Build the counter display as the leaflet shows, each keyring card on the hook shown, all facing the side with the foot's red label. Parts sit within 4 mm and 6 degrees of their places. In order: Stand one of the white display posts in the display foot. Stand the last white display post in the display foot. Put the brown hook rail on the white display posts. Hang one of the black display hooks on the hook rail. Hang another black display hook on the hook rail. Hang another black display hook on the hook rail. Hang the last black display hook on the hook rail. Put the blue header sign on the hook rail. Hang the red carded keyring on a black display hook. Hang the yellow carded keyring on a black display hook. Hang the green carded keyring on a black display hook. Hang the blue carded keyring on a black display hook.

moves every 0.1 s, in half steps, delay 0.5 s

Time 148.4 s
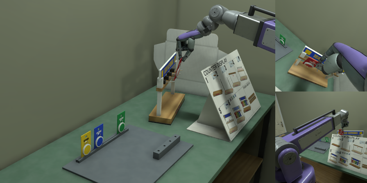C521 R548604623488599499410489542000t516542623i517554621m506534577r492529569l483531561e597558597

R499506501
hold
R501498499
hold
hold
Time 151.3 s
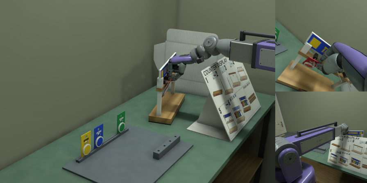C521 R538626628473596508412472538000t516541623i517554621m506534577r492529569l483531561e595584598

Rt500492499i499508501m500501505r499500503l500500504
Rt499494500i499505501m500501507r499502505l500501506
Rm500501507r499502505l500501506
Rm500501505r500501503l500501506
Rm500501503r500500502
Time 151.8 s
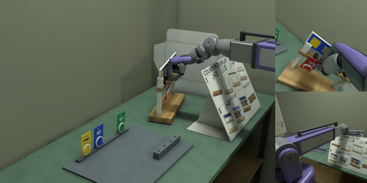C521 R539626628473596508412472538000t516539623i517556621m506534576r492530569l483531561e595585598

Rm500501502r500500502
Rl500501502
hold
hold
hold
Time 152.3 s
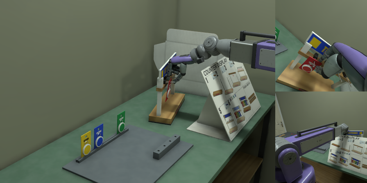C521 R539626628473596508412472538002t515532622i516562622m506535585r492531575l482532568e595585598

hold
hold
hold
R506480497t500501500
R510462496
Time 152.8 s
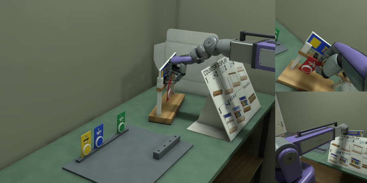C521 R539626628473596508412472538002t515532622i516562622m506536586r492531578l482532570e595585598

R513448496
R511444495
R497430486
R481420474500502497500
R460422455499502496500
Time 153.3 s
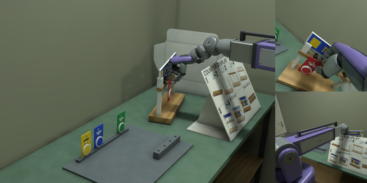C521 R539625628473596507412472538002t515532622i516562622m506536586r492531578l482532570e595584598

R443434438497504494500
R433454425497504494500
R428470419499504493500
R425486417499504493500
R422496417497504494500
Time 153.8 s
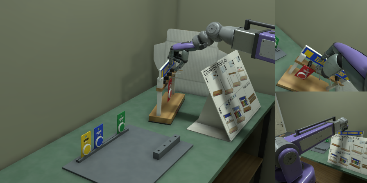C521 R539610624474596508412473539001t515533622i516562622m506536586r492531578l482532570e595570595

R424506415497504494500
R427512418497504494500
R427516418497504494500
R427520418496504493500
R427522418496504493500
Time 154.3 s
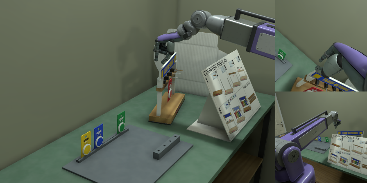C521 R522599606480598507412479542001t515533622i516562622m506536586r492531578l482532570e578560580

R428524419497504494500
R428528419497504494500
R429530421497504494500
R429532421497504494500
R431534422497504494500
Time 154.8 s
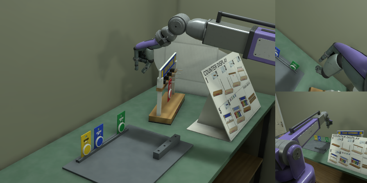C521 R502603585487599505413486546001t515533622i516562622m506536586r492531578l482532570e558560563

R432538424497504494500
R432540424496504496500
R433546425496504496500
R438552430497504494500
R447560442
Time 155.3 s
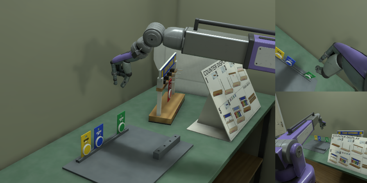C521 R483611564493600503414492550001t515533622i516562622m506536586r492531578l482532570e537565546

R461566457497502497500
R481556477
R494542491
R503520500
hold
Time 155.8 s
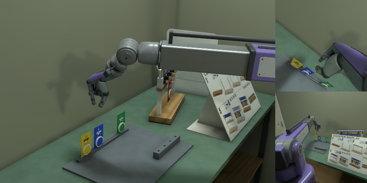C521 R465623545499600501416498554001t515533622i516562622m506536586r492531578l482532570e517573530

hold
hold
R503496500
hold
R506496500
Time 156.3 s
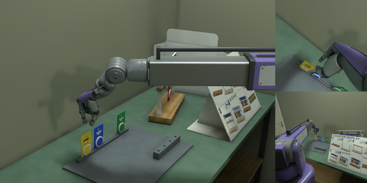C521 R459636539500600500416500554001t515533622i516562622m506536586r492531578l482532570e510584526

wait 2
R501496501
hold
R503496500
R503506500
R504520499
R503532500
R503536500
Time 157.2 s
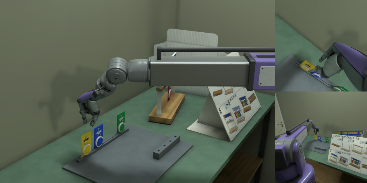C521 R460636539500600500416500554001t515533622i516562622m506536586r492531578l482532570e511584526

R503534500
R503528500
R503516500
hold
hold
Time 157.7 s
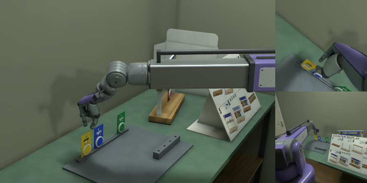C521 R460639539500600500416500554001t515533622i516562622m506536586r492531578l482532570e511587525

hold
Rt499504500i500497500
Rt500505500i501495499
Rt500505500
Rt500505500i500496499
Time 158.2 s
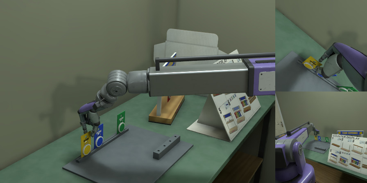C521 R460646539500600500416500554001t515533622i516562622m506536586r492531578l482532570e511593525

Rt500505500
Rt500505500i500499500
Rt500505499i500499500
Ri500498500
Ri501496499
Rt500504498i501498499
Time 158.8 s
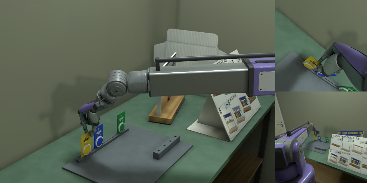C521 R460646539500600500416500554000t515538622i517557621m506536586r492531578l482532570e511593525

Rt500508497i501495499m500498497r500499497l501500497
Rm500498496r500499496l502499496
Rm500498496r500499496
Rt500508497m500498496r500499496l501499496
Rt500509497i500496499m500498496r500499496
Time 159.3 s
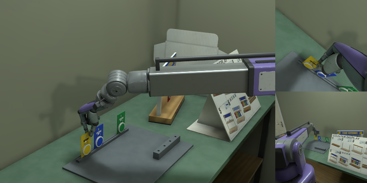C521 R460646539500600500416500554000t516540623i517555621m506537587r492531578l482532570e511593525

Rm500498496r500499496l501500497
Rm501498496r500499496l501500497
R501496501
R501482501t500508497m501498496r500500497
R504466501
R504458501
R503464500
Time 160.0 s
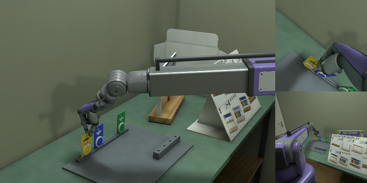C521 R460646539500600500416500554000t516541622i517554621m506536583r492529571l483531563e511593525

R501478501m500499496r500500498
R503490500
hold
Rm500499496
hold
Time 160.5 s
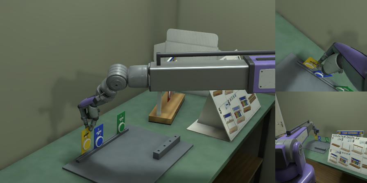C521 R460640539500600500416500554000t516541622i517554621m507535582r492529569l483531561e511589525

R501486501
R501468501
R504440501t501508497m500498498
R507414504
R519402517
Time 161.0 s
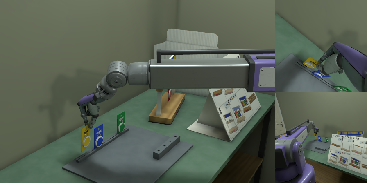C521 R460638539500600500416500554000t515541622i517554621m506535579r492529568l483531561e511586525

R535406536500498503500
R553420555
R567440569500496503500
R575452575501496504500
R578456578501496504500
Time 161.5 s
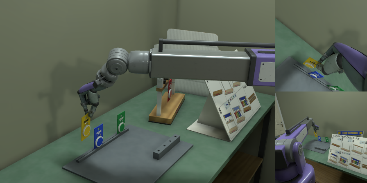C521 R460625539500600500416500554000t515542622i517554621m506534577r492529568l483531561e511577526

R576454579503496503500
R575452578501496501500
R574452576500496503500
R574452576500496503500
R575454578500496503500
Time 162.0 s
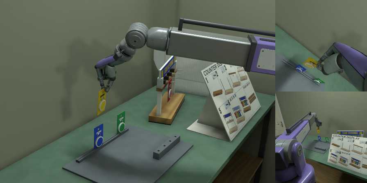C521 R475609555497600500415497552000t515542622i517554621m506534577r492529568l483531561e525562538

R575452578501496504500
R576454576501496504500
R576456576501496501500
R576458579501496501500
R578460581500496503500
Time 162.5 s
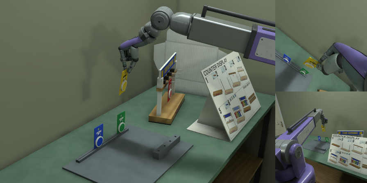C521 R494597574494600501413494549000t515542622i517554621m506534577r492529568l483531561e545554554

R578466581501496504500
R579468582501496504500
R579474582500496503500
R581482584500496503500
R581494584501496504500
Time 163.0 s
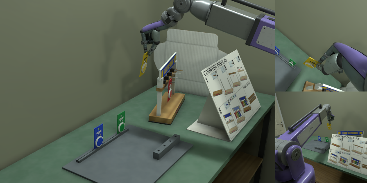C521 R513586594491600501411491545000t515542622i517554621m506534577r492529568l483531561e564546571

R581510584501494504500
R576530579
R569548572500496503500
R561568561
R550586549501498501500
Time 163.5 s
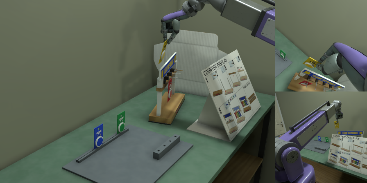C521 R532580615487599501410488542000t515542622i517554621m506534577r492529568l483531561e582541589

R538600536
R524606524
R510604516500500500500
R498600510
R491582505
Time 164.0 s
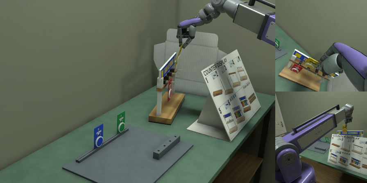C521 R550592633484599501409485538000t515542622i517554621m506534577r492529568l483531561e599550605

R489558503
R493534501
hold
hold
hold
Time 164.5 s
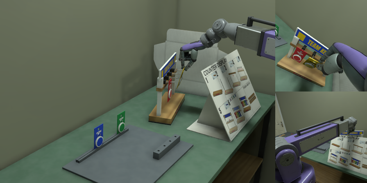C521 R553618638484599501409485538000t515542622i517554621m506534577r492529568l483531561e603572610

Rt502508498m501499498
hold
R500500500
hold
hold
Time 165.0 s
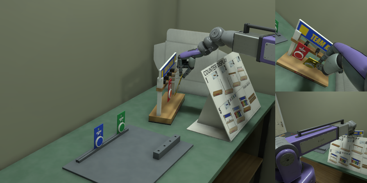C521 R552625638484599501409485538000t515542622i517554621m506534577r492529568l483531561e602579611

R500498500
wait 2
R493498501501498501500
R483498503503496503500
R479500507504496507500
R479500507505498511500
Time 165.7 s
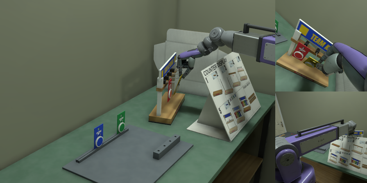C521 R551625639484599501409485538000t516541623i517554621m507534577r492529568l483531561e601579611

R479502507505500517500
R479504507507500519500
R484508507505500517500
R489506505504500513500
R494504503503500509500
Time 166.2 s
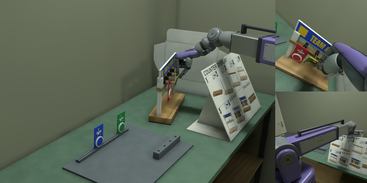C521 R548625640481598503408481535000t516541623i517554621m507534577r492529568l483531561e599580612

hold
hold
hold
R501498499t500504498i500498499m500500499r500500499
Rt499500500i500499500m499500500r500500501
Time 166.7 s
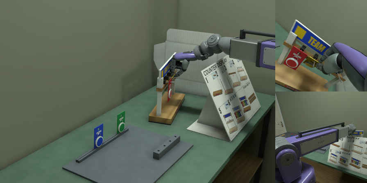C521 R543626642468595507412468534000t516541623i517554621m507534577r492529568l483531561e599586612

Rt500499500i500501500m500499500r499500500
Rm501500500r500500499
Rt501499500i500501501m501500500r500500499
Ri499501500
Rt500495499i499505501r500500501
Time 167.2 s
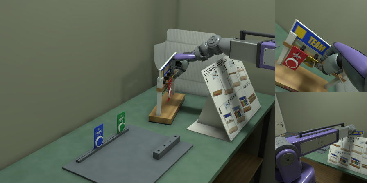C521 R542627641468594507412467534000t516541623i517554621m507534577r492529568l483531561e600587612

Rt499493499i499507501m499501504r499500503l500500502
Rm499501507r499502505
Rm499502507r499502505l500500505
Rt499499500m500501505r500502504l500500505
Rr500500504l499502507
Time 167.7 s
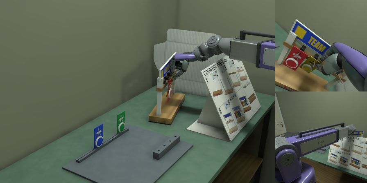C521 R542627641468594507412467534000t517539623i517556621m507534578r492529568l483531561e600587612

Rr500500502l500502504
Rr500500502l500501502
Rl500501502
Rm500501501
hold
